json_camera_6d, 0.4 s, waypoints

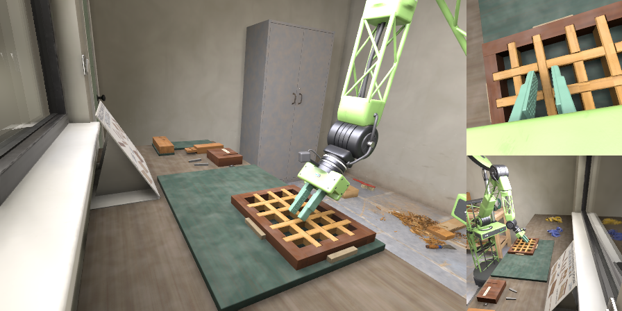R 154 151 599, -60 80 -5, -44 -28 85, 25. Base. Camera 365, 5 -96 -29
{"arm": {"position": [0.154, 0.151, 0.599], "rotation": [-0.668, -0.536, -0.517, -0.439, -0.277, 0.855], "gripper": 0.025}, "base": [0.000, 0.000, 0.000]}

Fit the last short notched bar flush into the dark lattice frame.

{"arm": {"position": [0.172, 0.080, 0.642], "rotation": [-0.670, -0.535, -0.515, -0.439, -0.275, 0.855], "gripper": 0.071}, "base": [0.000, 0.000, 0.000]}
